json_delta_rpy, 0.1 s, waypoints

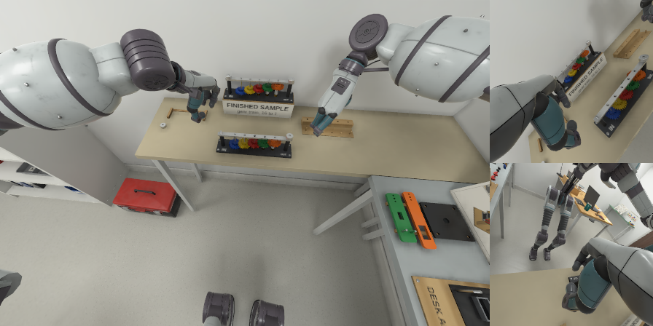R 659 -177 133, 1 1 -100, -83 56 0, 19, tips 24 31 133, 25 85 136, 9 54 93. L 646 205 162, 4 4 -100, -95 30 -3, 19, tips 24 -31 133, 25 -86 135, 9 -54 93. Base. Camera 205 11 577, 53 8 -84, 15 -99 0

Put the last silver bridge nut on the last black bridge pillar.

{"right": {"position": {"x": -1.8, "y": 15.4, "z": -5.1}, "rotation": {"roll": -0.6, "pitch": 0.6, "yaw": 10.1}, "thumb": {"thumb_x": 0.0, "thumb_y": -0.2, "thumb_z": 0.0}, "index": {"index_x": -0.1, "index_y": 0.0, "index_z": -0.1}, "middle": {"middle_x": 0.0, "middle_y": 0.2, "middle_z": -0.7}}, "left": {"position": {"x": -0.1, "y": 33.1, "z": 5.4}, "rotation": {"roll": 0.0, "pitch": 0.0, "yaw": -0.7}, "thumb": {"thumb_x": 0.1, "thumb_y": -0.1, "thumb_z": 0.0}, "index": {"index_x": -0.1, "index_y": -0.5, "index_z": -0.1}, "middle": {"middle_x": 0.0, "middle_y": 0.0, "middle_z": 0.1}}, "base": {"forward": 0.1, "left": -0.1, "turn_left": 0.0}}
